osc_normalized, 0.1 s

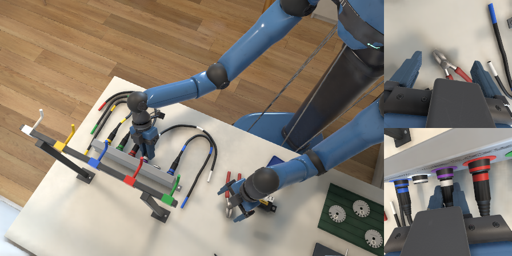R 706 -136 855, 22 51 -83, 54 -77 -33, 21. L 543 179 875, 40 -3 -91, -1 -100 4, 94. Camera 721 246 1890, -19 -35 -92, -87 50 -1

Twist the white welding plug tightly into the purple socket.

[0.000, 0.000, -0.001, 0.123, 0.087, 0.000, 1.00, 0.000, 0.000, 0.000, 0.000, 0.000, 0.000, -1.00]
